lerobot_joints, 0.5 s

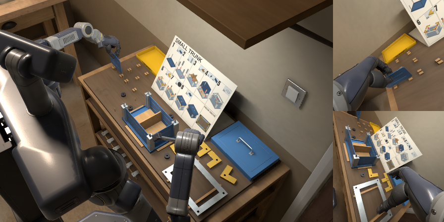R joints 58 49 -67 120 57 -89 2, 422 -147 217, 0 0 -100, 77 64 0, 96, tips 15 -12 123, 21 106 124, 4 106 125, -13 107 122, -28 104 102. L joints 81 78 -95 62 99 -43 -28, 519 564 137, 5 0 -100, -100 1 -5, 0, tips 15 -41 124, 24 -54 126, 6 -54 125, -10 -42 57, -22 -41 52. Torso joints 654. Base. Camera -33 -646 1222, 38 53 -76, 81 -59 0
{"right_j1.pos": 58.2, "right_j2.pos": 48.7, "right_j3.pos": -67.2, "right_j4.pos": 120.3, "right_j5.pos": 56.7, "right_j6.pos": -88.7, "right_j7.pos": 2.4, "right_grip.pos": 100, "right_thumb_x.pos": 15.0, "right_thumb_y.pos": -12.0, "right_thumb_z.pos": 123.1, "right_index_x.pos": 21.1, "right_index_y.pos": 105.7, "right_index_z.pos": 124.2, "right_middle_x.pos": 4.0, "right_middle_y.pos": 106.3, "right_middle_z.pos": 125.3, "right_ring_x.pos": -12.5, "right_ring_y.pos": 106.7, "right_ring_z.pos": 121.6, "right_little_x.pos": -28.1, "right_little_y.pos": 104.4, "right_little_z.pos": 102.2, "left_j1.pos": 81.2, "left_j2.pos": 78.3, "left_j3.pos": -94.5, "left_j4.pos": 61.6, "left_j5.pos": 99.5, "left_j6.pos": -43.4, "left_j7.pos": -27.8, "left_grip.pos": 0, "left_thumb_x.pos": 14.7, "left_thumb_y.pos": -41.4, "left_thumb_z.pos": 124.5, "left_index_x.pos": 24.0, "left_index_y.pos": -53.6, "left_index_z.pos": 125.7, "left_middle_x.pos": 5.9, "left_middle_y.pos": -54.1, "left_middle_z.pos": 125.1, "left_ring_x.pos": -9.9, "left_ring_y.pos": -41.5, "left_ring_z.pos": 56.7, "left_little_x.pos": -21.5, "left_little_y.pos": -41.0, "left_little_z.pos": 51.6, "t1.pos": 654.5, "forward.pos": 0.0, "left.pos": 0.0, "turn_left.pos": 0.0}

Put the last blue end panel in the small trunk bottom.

{"right_j1.pos": 58.2, "right_j2.pos": 48.7, "right_j3.pos": -67.2, "right_j4.pos": 120.3, "right_j5.pos": 56.7, "right_j6.pos": -88.7, "right_j7.pos": 2.4, "right_grip.pos": 100, "right_thumb_x.pos": 14.9, "right_thumb_y.pos": -12.0, "right_thumb_z.pos": 123.1, "right_index_x.pos": 21.1, "right_index_y.pos": 105.6, "right_index_z.pos": 124.3, "right_middle_x.pos": 3.9, "right_middle_y.pos": 106.3, "right_middle_z.pos": 125.3, "right_ring_x.pos": -12.6, "right_ring_y.pos": 106.7, "right_ring_z.pos": 121.6, "right_little_x.pos": -28.2, "right_little_y.pos": 104.3, "right_little_z.pos": 102.2, "left_j1.pos": 81.2, "left_j2.pos": 78.5, "left_j3.pos": -94.5, "left_j4.pos": 61.9, "left_j5.pos": 99.4, "left_j6.pos": -43.4, "left_j7.pos": -27.5, "left_grip.pos": 0, "left_thumb_x.pos": 16.3, "left_thumb_y.pos": -53.0, "left_thumb_z.pos": 119.7, "left_index_x.pos": 22.5, "left_index_y.pos": -47.4, "left_index_z.pos": 123.5, "left_middle_x.pos": 5.5, "left_middle_y.pos": -48.3, "left_middle_z.pos": 122.4, "left_ring_x.pos": -10.0, "left_ring_y.pos": -41.6, "left_ring_z.pos": 56.5, "left_little_x.pos": -21.3, "left_little_y.pos": -41.4, "left_little_z.pos": 50.7, "t1.pos": 654.5, "forward.pos": 0.0, "left.pos": 0.0, "turn_left.pos": 0.0}
